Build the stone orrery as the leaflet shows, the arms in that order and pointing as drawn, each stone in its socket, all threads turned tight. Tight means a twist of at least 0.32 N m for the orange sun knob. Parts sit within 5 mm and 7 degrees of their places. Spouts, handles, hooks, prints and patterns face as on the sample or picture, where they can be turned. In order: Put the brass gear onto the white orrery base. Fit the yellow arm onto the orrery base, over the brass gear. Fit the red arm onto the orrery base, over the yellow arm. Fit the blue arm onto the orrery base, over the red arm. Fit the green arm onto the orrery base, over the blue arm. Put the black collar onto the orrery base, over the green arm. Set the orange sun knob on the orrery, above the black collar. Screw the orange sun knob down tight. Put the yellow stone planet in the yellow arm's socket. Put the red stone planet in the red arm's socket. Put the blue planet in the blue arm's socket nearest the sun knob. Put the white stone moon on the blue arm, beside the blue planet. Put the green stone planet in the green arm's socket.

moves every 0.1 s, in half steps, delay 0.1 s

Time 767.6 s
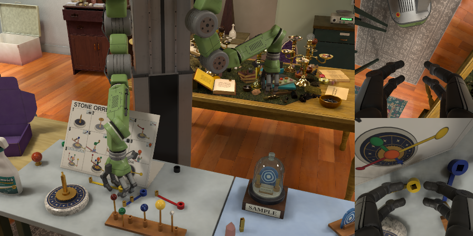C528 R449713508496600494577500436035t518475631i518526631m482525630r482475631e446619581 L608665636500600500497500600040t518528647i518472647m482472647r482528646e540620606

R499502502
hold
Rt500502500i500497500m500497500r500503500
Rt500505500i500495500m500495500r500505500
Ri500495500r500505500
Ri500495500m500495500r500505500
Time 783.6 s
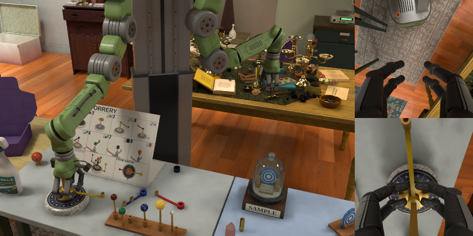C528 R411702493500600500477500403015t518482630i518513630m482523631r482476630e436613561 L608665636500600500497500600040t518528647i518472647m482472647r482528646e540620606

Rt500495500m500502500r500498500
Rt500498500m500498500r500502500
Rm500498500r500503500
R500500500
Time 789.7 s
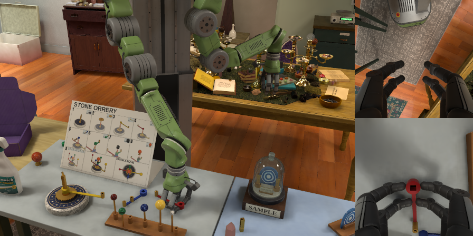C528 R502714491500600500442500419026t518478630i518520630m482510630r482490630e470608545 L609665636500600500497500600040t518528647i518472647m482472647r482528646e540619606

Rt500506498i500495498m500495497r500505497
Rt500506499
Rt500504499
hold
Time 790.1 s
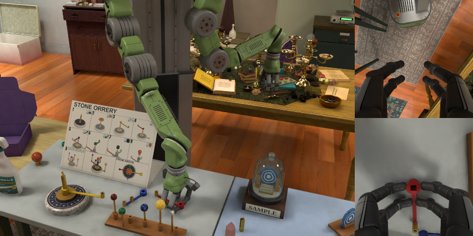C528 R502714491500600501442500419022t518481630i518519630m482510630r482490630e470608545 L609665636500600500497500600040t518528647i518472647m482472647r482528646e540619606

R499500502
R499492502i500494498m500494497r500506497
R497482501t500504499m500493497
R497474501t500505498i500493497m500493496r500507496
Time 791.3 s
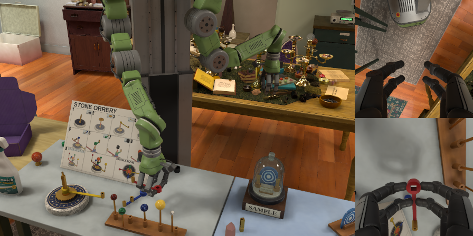C528 R477695493501600500449501414021t518482630i518518630m482510630r482490630e453609564 L608665636500600500497500600040t518528647i518472647m482472647r482528646e540619606

R399462509499490502500
R397462508499488502500e475498530
R397462508502488501500e479498523
R397462508501486503500
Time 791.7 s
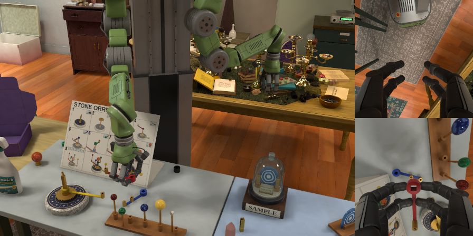C528 R455686495501600500456500410021t518482630i518518630m482510630r482490630e447609571 L608665636500600500497500600040t518528647i518472647m482472647r482528646e540619606

R395466507501484503500
R393472506501484503500
R393478503502484501500
R392482500499484502500
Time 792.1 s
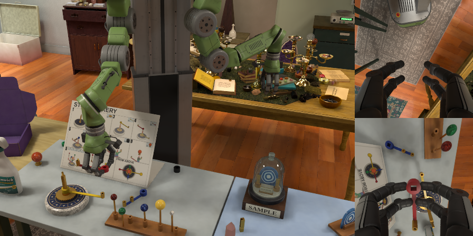C528 R433679497501600500467500406021t518482630i518518630m482510630r482490630e443608572 L608665636500600500497500600040t518528647i518472647m482472647r482528646e540619606

R391490498499486502500
R394498497501486503500
R407508497501488503500
R429520497499490502500
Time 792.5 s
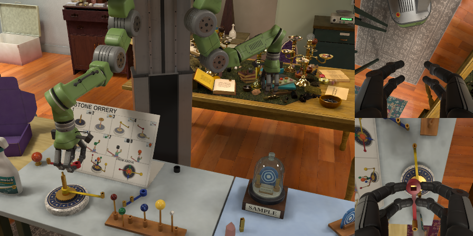C528 R410677496501600500478500403021t518482630i518518630m482510630r482490630e437607567 L608665636500600500497500600040t518528647i518472647m482472647r482528646e540619606

R456520498499492502500
R480512499
hold
hold
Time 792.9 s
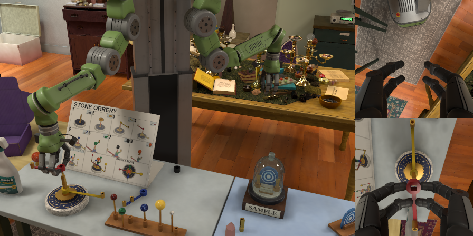C528 R402680496500600500482500402021t518482630i518518630m482510630r482490630e435608565 L608664636500600500497500600040t518528647i518472647m482472647r482528646e540619606

hold
hold
hold
R502500501
hold
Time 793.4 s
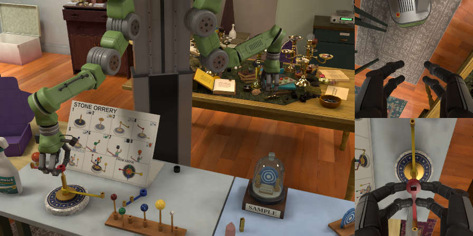C528 R402680496500600500482500402021t518482630i518518630m482510630r482490630e435608565 L608664636500600500497500600040t518528647i518472647m482472647r482528646e540619606

hold
hold
R502510501
R504518500
R503522499
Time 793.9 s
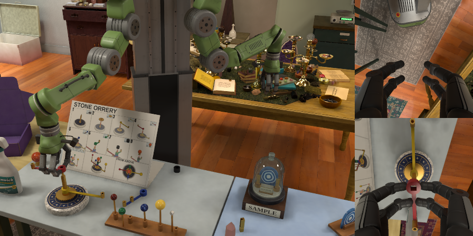C528 R402682496500600500482500402021t518482630i518518630m482510630r482490630e435609565 L608665636500600500497500600040t518528647i518472647m482472647r482528646e540619606

R501522498
R500522500
R501522503500500500500
R501528503
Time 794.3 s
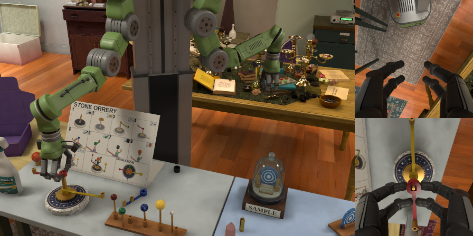C528 R402686495500600500482500402021t518482630i518518630m482510630r482490630e435610564 L608664636500600500497500600040t518528647i518472647m482472647r482528646e540619606

R504536502
R502542501
R502548501
R503544504
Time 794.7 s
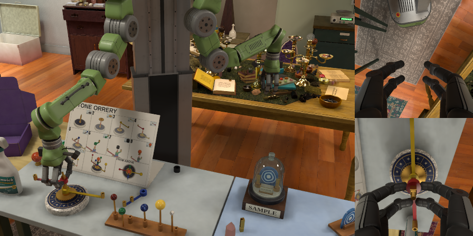C528 R402694495500600500482500402021t518482630i518518630m482510630r482490630e434611562 L608665636500600500497500600040t518528647i518472647m482472647r482528646e540619606

R501536503
R502520501
hold
hold
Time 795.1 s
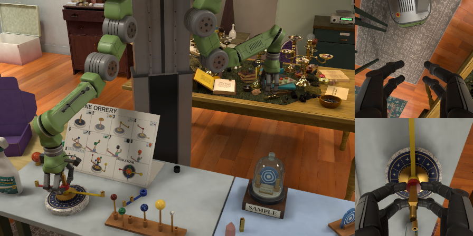C528 R402699495500600500482500402021t518482630i518518630m482510630r482490630e434612561 L608665636500600500497500600040t518528647i518472647m482472647r482528646e540619606

hold
Rt500505498i500492497m500490494r500509495
Rt500502499i500497499m500497498r500503498
Rt500499500i500501500m500501500r500499500
Rt500499500i500501500
Rt500498500i500502500m500502500r500497500
Rt500497500i500502500m500503500r500497500
Rt500494500i500506500m500509500r500492500
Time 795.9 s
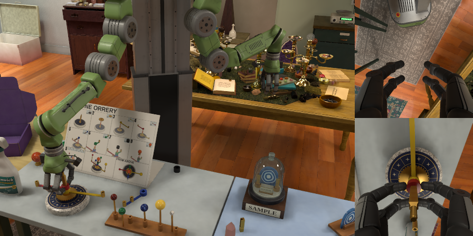C528 R403699496500600500482500402025t518480630i518521630m482511630r482489630e434612561 L608665636500600500497500600040t518528647i518472647m482472647r482528646e540619606

Rt500494500i500509500m500514500r500487500
Rt500497500i500506500
Ri500502500
Ri500498500
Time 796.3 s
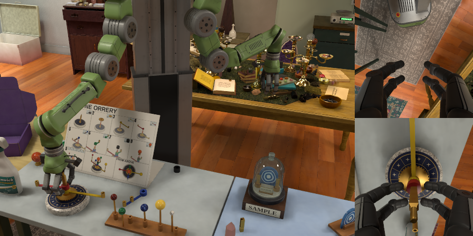C528 R403699496500600500482500402038t518474630i518528630m482524630r482477630e434612561 L608665636500600500497500600040t518528647i518472647m482472647r482528646e540619606

hold
R499500502
R499488502
R500472500
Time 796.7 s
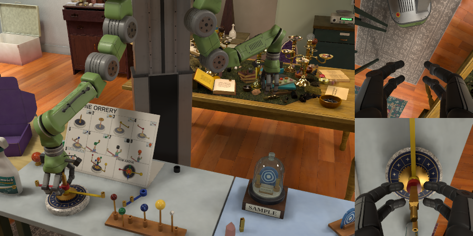C528 R403698496500600500482500402036t518474630i518526630m482525630r482475630e434612562 L608665636500600500497500600040t518528647i518472647m482472647r482528646e540619606

R500458500
R502450501
R504436500500496500500
R516430499501490498500
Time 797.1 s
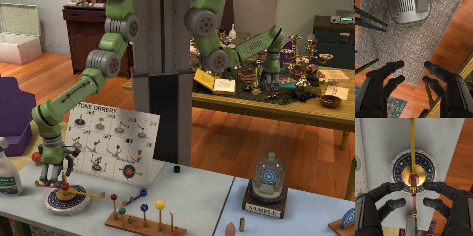C528 R403686495500600499483499401035t518474630i518526630m482525630r482475630e435610564 L608665636500600500497500600040t518528647i518472647m482472647r482528646e540619606

R548452498501480498500
R581482497500470500500e527502518
R598508499502466501500e527508521
R600520502502464501500e526508520
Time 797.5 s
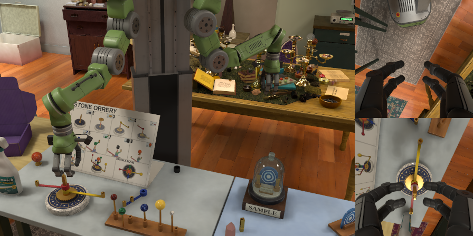C528 R418680495499600500503500400035t518474630i518526630m482525630r482475630e440609568 L608665636500600500497500600040t518528647i518472647m482472647r482528646e540620606

R598528510501464498500e522510523 Le502496501
R596534518501464498500
R594538524501460498500
R590540526502458496500
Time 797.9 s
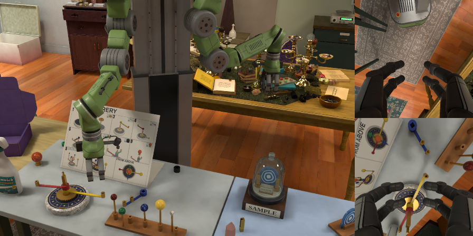C528 R439687498499600501531501405035t518474630i518526630m482525630r482475630e445612573 L608665636500600500497500600040t518528647i518472647m482472647r482528646e540619606

R588540525502458496500
R590544522501460498500
R587544515499460497500
R580542510499462497500
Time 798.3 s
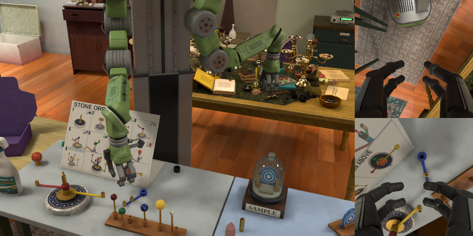C528 R459696502499600501559502419035t518474630i518526630m482525630r482475630e448614575 L608665636500600500497500600040t518528647i518472647m482472647r482528646e540619606

R563542505499470497500
R542540501499478497500
R521524499499488497500
R504508500498496499500
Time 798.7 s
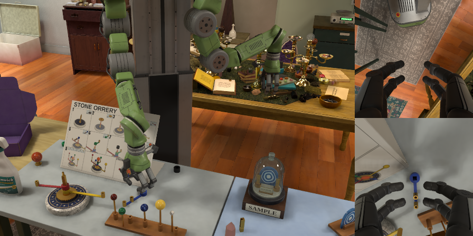C528 R469703503500600501572501430035t518474630i518526630m482525630r482475630e450616572 L609665636500600500497500600040t518528647i518472647m482472647r482528646e540619606

R499502502
hold
R500504500
R498520499
